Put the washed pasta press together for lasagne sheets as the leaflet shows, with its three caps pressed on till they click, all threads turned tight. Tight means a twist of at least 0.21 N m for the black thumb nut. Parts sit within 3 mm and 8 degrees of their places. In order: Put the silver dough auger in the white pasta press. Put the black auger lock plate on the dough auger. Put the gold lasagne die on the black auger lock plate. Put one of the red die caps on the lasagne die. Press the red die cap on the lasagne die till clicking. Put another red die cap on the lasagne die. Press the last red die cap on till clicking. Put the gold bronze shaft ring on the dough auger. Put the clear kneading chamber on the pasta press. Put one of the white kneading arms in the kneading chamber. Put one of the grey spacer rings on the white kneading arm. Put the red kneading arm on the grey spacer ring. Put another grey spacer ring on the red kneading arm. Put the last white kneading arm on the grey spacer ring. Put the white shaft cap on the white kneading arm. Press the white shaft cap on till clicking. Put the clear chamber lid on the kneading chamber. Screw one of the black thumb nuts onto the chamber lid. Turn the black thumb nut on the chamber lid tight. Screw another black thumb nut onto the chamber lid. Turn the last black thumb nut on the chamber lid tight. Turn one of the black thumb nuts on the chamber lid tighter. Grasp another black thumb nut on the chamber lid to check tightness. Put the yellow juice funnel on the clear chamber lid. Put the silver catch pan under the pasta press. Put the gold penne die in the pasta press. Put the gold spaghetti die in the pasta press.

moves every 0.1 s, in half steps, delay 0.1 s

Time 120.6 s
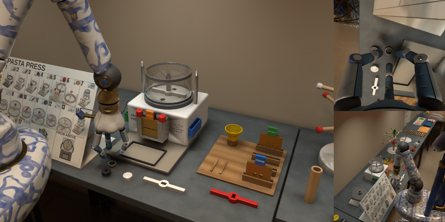C529 R450647458494600503568502573034t500475647i522512646m478512646e421510450

R502510499
R502520499
R502538499
R502548499500500497500t500503500i498499500m502499500
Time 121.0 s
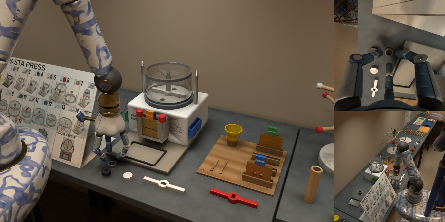C529 R450651457493600503568502573034t500475647i522512646m478512646e425512451

R500544500t500506500i496498500m504498500
R498530501i496498500m504498500
R500516500t500505500i496498500m504498500
Rt500503499i497499499m502499499
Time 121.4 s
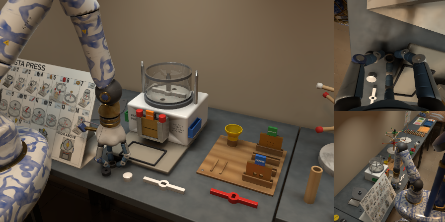C529 R450658457495600503568501573024t500481647i518510647m482510646e432517451

Rt500510495i488493494m512493495
R498504501t500520489i475486484m524486485
Rt500527484i468481475m532482476
Rt500526484m531482476
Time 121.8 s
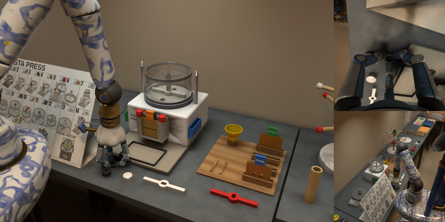C529 R450658457495600503568501573019t500483646i516509645m485509645e432517451

R500498500
R500494500i469483476m530482477
R500490500
R500486500
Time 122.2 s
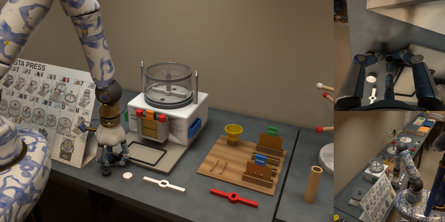C529 R450657457495600503568501573018t500484645i515509645m485509645e431516451

R500488500
hold
hold
hold
R500504500
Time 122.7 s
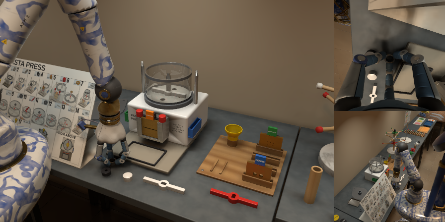C529 R450656457495600503568501573018t500484645i515509645m485509645e430515451

R500508500
R500510500
R500510500t500519489i475486483m524486483
Rt500507497i491495496m509495496
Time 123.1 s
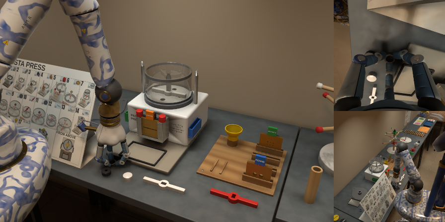C529 R450657457495600503568501573018t500484645i515509645m485509645e431516451

R500502500t500499500i501500500m500500501
Rt500499500i501501500m499500500
Rt500499500i501501500m499501500
Rt500499499i501501499m498501499
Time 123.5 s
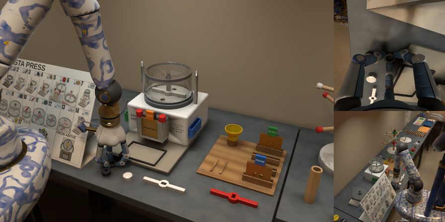C529 R450658457495600503568501573023t500481646i518510646m483510645e432517451

Rt500497499i502501499m497502499
R500490500i502502500
R502474499i502502500m499501500
R502454499t500498501i502501501m499500501
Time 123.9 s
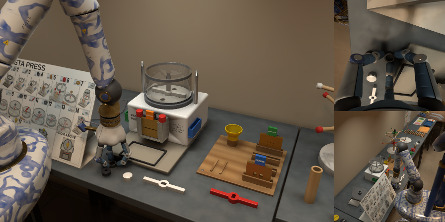C529 R450656457495600503568501573029t500478645i520512645m481511644e430515451

R502442499t500497501m499501501
R502450499t500497501m498501501
R500466497498500501500t500498501i501501501m498501501
R502492499
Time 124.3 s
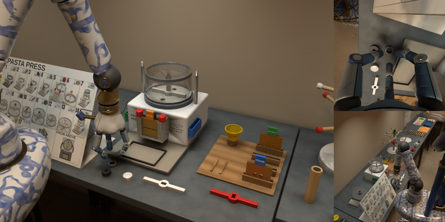C529 R450646457495600504568501573032t500476646i521512646m479512646e422510449

R500508500
R500512500
hold
hold
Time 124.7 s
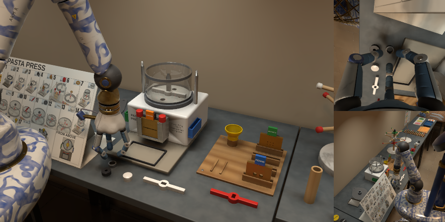C529 R450647457494600503568502573034t500475647i522513647m478513646e422510450

hold
R498510501501500502500
R500522503
R500538503
R498546504t500503500i497498500m501499501
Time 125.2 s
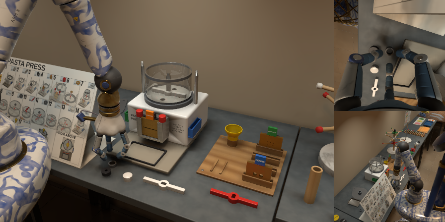C529 R450649457493600503568502573034t500475647i522513647m478513646e424511450

R497542502t500505500i496497500m503498501
R498528501t500505500i495497500m504498500
R500514500t500505500i495497500m505497500
Rt500503499i496498498m504498499
